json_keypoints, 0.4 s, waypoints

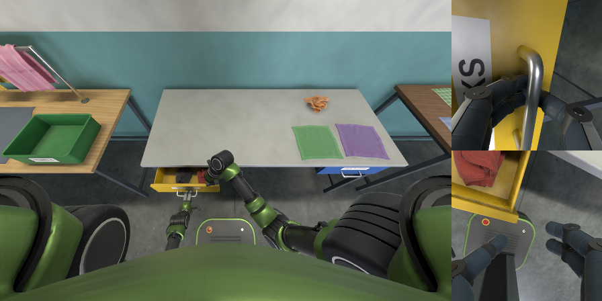R 362 39 844, 9 -17 -98, 41 -89 19, 45, tips 0 -31 146, 12 30 147, -12 30 147. L 343 225 683, 93 0 -37, -37 0 -93, 0, tips 0 4 143, 12 -1 144, -12 -2 143. Base. Head 0 60. Camera 96 1 1637, 50 0 -87, 0 -100 0
{"right": {"points": [351.4, 59.1, 961.5, 349.0, 67.2, 837.5, 375.4, 9.8, 850.0], "thumb": [0.0, -31.4, 145.7], "index": [11.5, 30.3, 146.5], "middle": [-11.5, 30.2, 146.6]}, "left": {"points": [231.3, 225.0, 727.4, 339.2, 225.3, 674.0, 346.6, 225.3, 692.5], "thumb": [0.0, 3.9, 143.3], "index": [11.5, -0.7, 143.6], "middle": [-11.5, -1.5, 143.3]}, "base": [0.0, 0.0, 0.000], "head": [-0.001, 1.047]}

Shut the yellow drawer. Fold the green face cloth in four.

{"right": {"points": [339.6, 31.3, 959.0, 343.2, 31.0, 834.7, 379.5, -19.8, 852.9], "thumb": [0.0, -31.2, 145.8], "index": [11.5, 30.6, 146.6], "middle": [-11.5, 30.2, 146.7]}, "left": {"points": [268.5, 224.9, 718.5, 381.8, 225.2, 677.5, 387.0, 225.2, 696.8], "thumb": [0.0, -16.2, 131.5], "index": [11.5, 9.8, 137.4], "middle": [-11.5, 8.5, 138.1]}, "base": [-0.2, 0.0, 0.001]}
